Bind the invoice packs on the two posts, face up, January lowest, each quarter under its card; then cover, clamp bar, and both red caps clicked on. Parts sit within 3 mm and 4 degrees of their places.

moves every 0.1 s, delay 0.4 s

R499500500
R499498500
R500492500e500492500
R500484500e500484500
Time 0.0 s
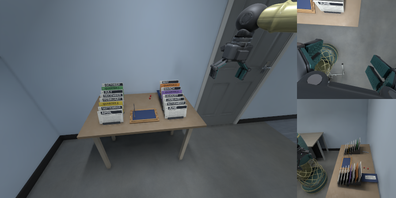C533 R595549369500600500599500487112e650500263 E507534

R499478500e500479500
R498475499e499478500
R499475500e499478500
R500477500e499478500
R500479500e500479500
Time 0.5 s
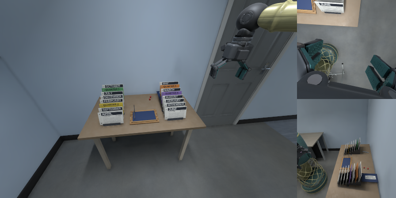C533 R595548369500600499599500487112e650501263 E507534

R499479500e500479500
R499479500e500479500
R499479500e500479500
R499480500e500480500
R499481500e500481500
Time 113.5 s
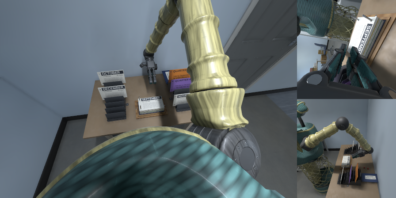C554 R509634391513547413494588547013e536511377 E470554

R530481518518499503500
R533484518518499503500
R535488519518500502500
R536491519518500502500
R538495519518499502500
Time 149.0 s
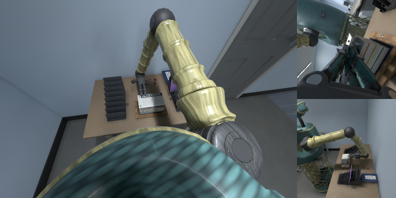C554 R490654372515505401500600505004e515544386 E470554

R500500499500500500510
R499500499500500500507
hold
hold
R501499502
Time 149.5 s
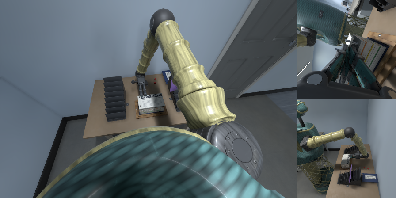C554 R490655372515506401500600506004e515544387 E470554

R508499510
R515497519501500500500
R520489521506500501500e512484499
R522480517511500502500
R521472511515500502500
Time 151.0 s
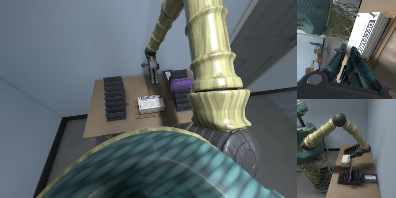C554 R512631386512554417492584553013e537502372 E470554

R534490509518500502500
R536494510518499503500e525475472
R539497511518499503500
R540501511518500502500
R538505509517500502500
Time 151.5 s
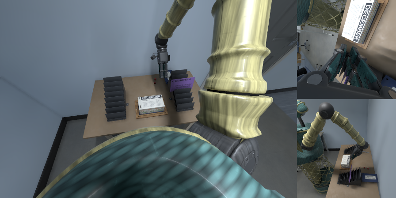C554 R528622391509580440488561579013e552481356 E470554

R528511505512500501500
R517515501507500501500
R507511500504499500500
hold
hold
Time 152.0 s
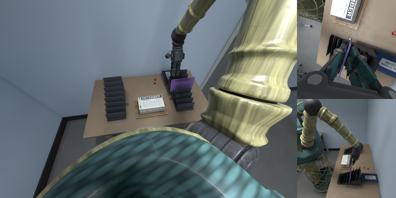C554 R549621396504595470485531594013e568472343 E470554

hold
hold
hold
R500509498
R500517495
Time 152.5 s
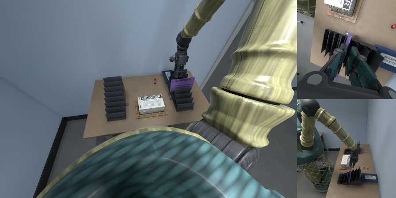C554 R554626396504597476484524596013e570472342 E470554

R500518495
R500514497
R500508497
hold
hold
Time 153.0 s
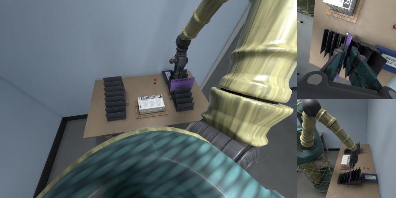C554 R554630396504597476484524596013e570474345 E470554

R500499500500501500487
R500500500
R500500500500500500500
hold
hold
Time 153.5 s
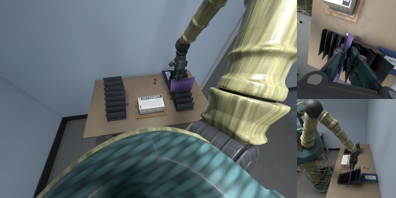C554 R554634395504597476484524596013e569475347 E470554

hold
R498485503
R495469507
R491456509
R486450509500499500500
R480450507497499499500
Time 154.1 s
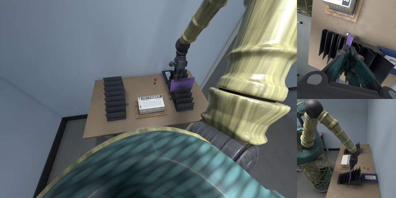C554 R555634395504597476485524596002e569475347 E470554

R475458503493500499500
R470478496488500498500
R466499487483500497500
R465511483481500497500
R465513483481500497500e471521532
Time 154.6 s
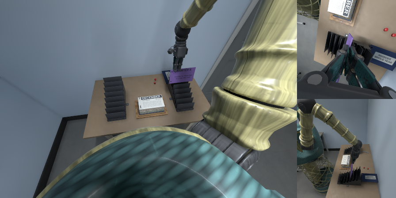C554 R549611399504597475485526595002e568466336 E470554

R466512482480501497500e471523531
R466512481480501497500e472526531
R466512482481500498500e473527530
R466513482481500498500e474529529
R468516483481501497500
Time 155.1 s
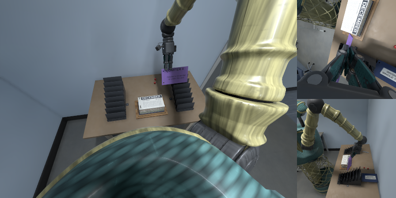C554 R533608394508587451487549586002e555472345 E470554

R471519485482501497500
R474522487483501498500
R477525488484500498500
R480529489485500497500
R482530490485501497500
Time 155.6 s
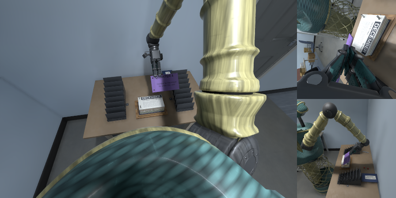C554 R513616384513561422491579560002e540487361 E470554

R482531491486501498500
R483531492486501498500e479547519
R483531491486501498500e478548517
R483530491487500498500
R486525492489500498500
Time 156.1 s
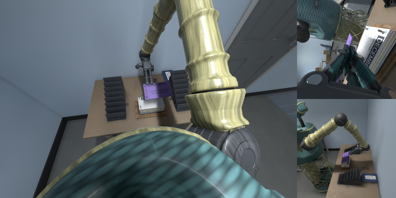C554 R500630377515534407496594534002e528509376 E470554

R489520494491501499500
R495511497495501499500
hold
hold
R499499499
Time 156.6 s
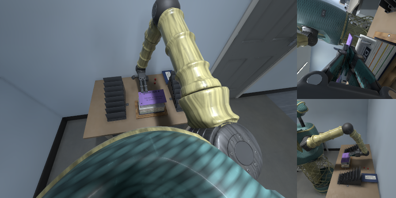C554 R491646373516509402499600509002e517535384 E470554

hold
hold
R500502500
R499505499
R499509499
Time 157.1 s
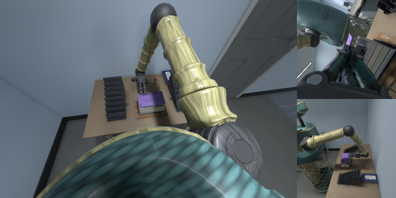C554 R490649373515505401500600505002e516539386 E470554

R500512500
R500509500501500501500
R500504499
R500501499501500500500
hold
